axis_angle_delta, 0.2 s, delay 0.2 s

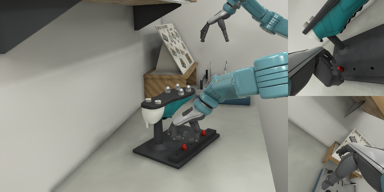R 532 -196 353, 0 0 -100, 100 0 0, 96, tips 15 -12 123, 21 106 124, 4 106 125. L 493 337 53, 0 0 -100, -92 -38 0, 14, tips 17 -26 106, 18 -67 107, 6 -43 75. Base. Camera 197 1125 470, 47 -84 -28, -88 -48 -5

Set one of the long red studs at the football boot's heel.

left position: 0.0 0.1 -2.1; rotation: -0.28 0.63 -0.73 0.1; gripper: 1.4; thumb: 0.0 0.0 0.0; index: 0.0 0.0 0.0; middle: 0.0 0.0 0.0
base: 0.0 0.0 0.0
